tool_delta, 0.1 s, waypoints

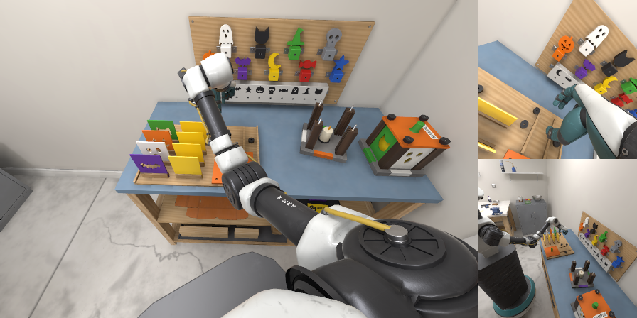R -62 440 619, -1 100 4, 4 -4 100, 44, tips 15 17 124, 24 76 125, 7 76 125, -10 40 66, -22 39 59. Base. Head -29 49. Camera 642, 1 77 63, 100 -2 0

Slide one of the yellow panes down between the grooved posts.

R589476510499500500501i500500500m500501500r500500499l501499498 B500500500 E500499
